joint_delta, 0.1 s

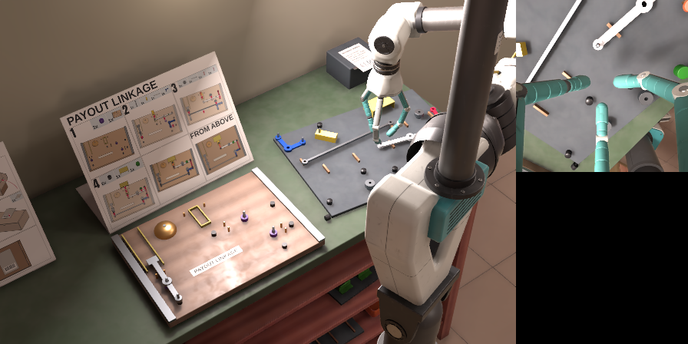R joints 63 89 -79 103 -95 74 26, 382 -472 100, 0 -1 -100, -98 19 -1, 32, tips 0 -22 200, 19 11 199, -19 11 199. Torso joints 469. Base. Camera -371 800 1395, 49 -53 -70, -76 -65 -4

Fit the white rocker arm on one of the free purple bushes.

R474545491423542458475499t500500500i500500501m500500501 B500500500
